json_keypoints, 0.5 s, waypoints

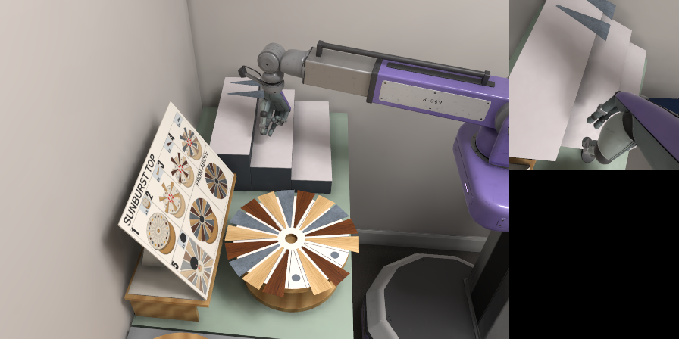R 688 -109 191, 19 62 -76, -30 -70 -65, 24, tips 15 28 122, 24 67 123, 6 67 123, -9 31 79, -18 32 70. Base. Camera 544 1002 1109, 12 -71 -69, -99 -12 -4
{"arm": {"points": [665.0, -182.8, 282.3, 694.6, -93.3, 204.9, 681.5, -123.9, 176.8], "thumb": [14.7, 28.4, 122.2], "index": [24.1, 66.7, 123.4], "middle": [6.2, 67.1, 123.1], "ring": [-8.7, 31.4, 78.6], "little": [-18.1, 32.0, 70.3]}, "base": [0.0, 0.0, 0.000]}

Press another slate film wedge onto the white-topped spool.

{"arm": {"points": [610.0, -290.2, 273.5, 705.0, -256.5, 204.9, 674.8, -263.0, 173.8], "thumb": [14.8, 28.2, 122.2], "index": [24.2, 66.7, 123.4], "middle": [6.2, 67.3, 123.2], "ring": [-9.2, 31.5, 77.4], "little": [-17.7, 32.4, 70.2]}}
